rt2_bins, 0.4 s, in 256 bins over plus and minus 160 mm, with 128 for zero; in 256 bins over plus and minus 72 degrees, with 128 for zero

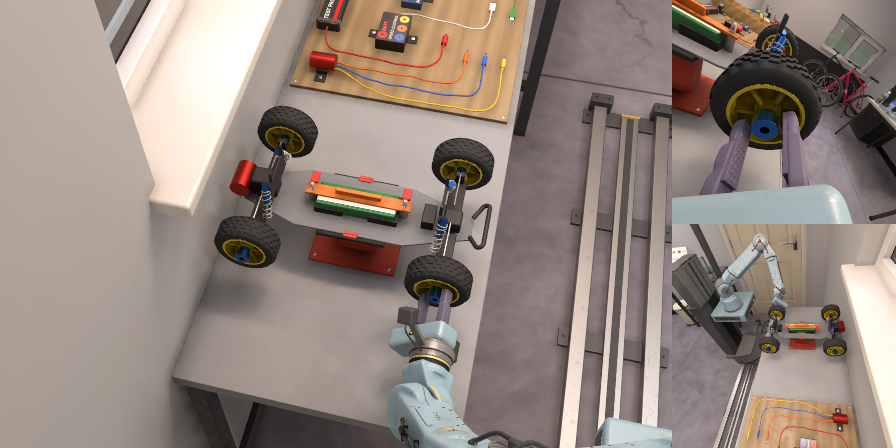R 472 -189 139, -1 -100 0, -75 1 67, 33. Base. Camera 473 459 1301, 14 -54 -83, -97 -23 -2

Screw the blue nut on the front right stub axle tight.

0 133 129 129 129 169 128 197 128 128 128
